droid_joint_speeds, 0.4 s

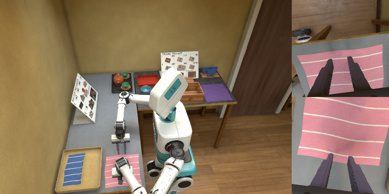R joints 82 26 -87 112 -97 84 -6, 382 -28 860, 1 14 -99, 100 1 1, 36. L joints 90 58 -97 123 -91 76 -24, 377 194 858, 1 -14 -99, 100 2 1, 36. Torso joints 325. Base. Camera 310 938 2227, -8 -75 -65, -99 11 0

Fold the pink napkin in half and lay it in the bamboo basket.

[0.00, -0.01, 0.00, -0.01, 0.02, 0.01, 0.00, 0.72, 0.00, 0.00, 0.00, 0.00, 0.01, 0.01, 0.00, 0.72, 0.000, 0.000, 0.000, 0.000]
